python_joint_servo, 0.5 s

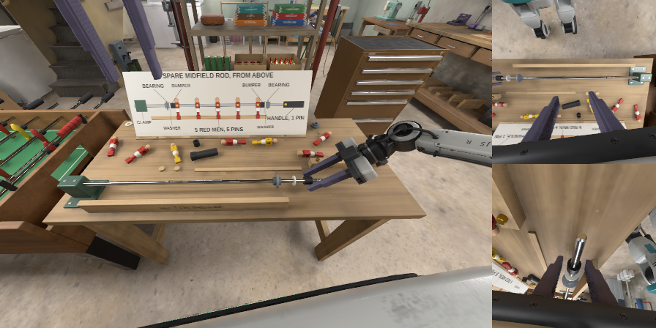R joints 91 77 -113 100 -44 53 95, 426 -270 900, 10 70 -71, -99 14 0, 46. L joints 142 16 -121 68 -40 99 -138, 472 126 1239, 0 0 -100, 0 100 0, 60. Torso joints 376. Base. Head -9 49. Camera 147 -12 1343, 65 -10 -75, -16 -99 0
right.servo_j([1.589, 1.352, -1.970, 1.738, -0.772, 0.927, 1.667])
right.gripper.move(0.046)
left.servo_j([2.481, 0.285, -2.116, 1.187, -0.706, 1.735, -2.414])
left.gripper.move(0.060)
torso.move(0.376)
base.move(0.000, 0.000, 0.000)
head.move(-0.159, 0.850)

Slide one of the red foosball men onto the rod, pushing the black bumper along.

right.servo_j([1.661, 1.410, -1.918, 1.754, -0.796, 1.044, 1.734])
